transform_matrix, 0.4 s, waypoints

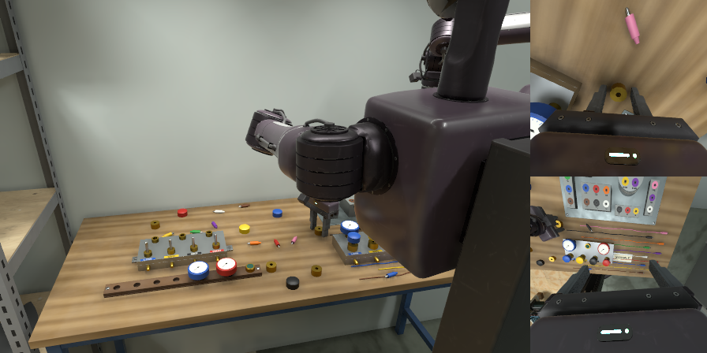R 405 -315 343, 0 0 -100, 0 -100 0, 110. L 493 -34 16, 0 0 -100, 97 25 0, 44. Base. Camera -369 511 673, 84 -34 -42, -38 -93 1
right matrix: 1.000 0.000 -0.002 0.405 0.000 -1.000 0.002 -0.315 -0.002 -0.002 -1.000 0.343; gripper: 0.110
left matrix: -0.246 0.969 -0.004 0.493 0.969 0.246 -0.002 -0.034 -0.001 -0.004 -1.000 0.016; gripper: 0.044
base: 0.000 0.000 0.000

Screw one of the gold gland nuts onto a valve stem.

right matrix: 1.000 0.000 -0.001 0.405 0.000 -1.000 0.001 -0.315 -0.001 -0.001 -1.000 0.344
left matrix: -0.244 0.970 -0.003 0.492 0.970 0.244 -0.003 -0.035 -0.002 -0.004 -1.000 0.016; gripper: 0.024
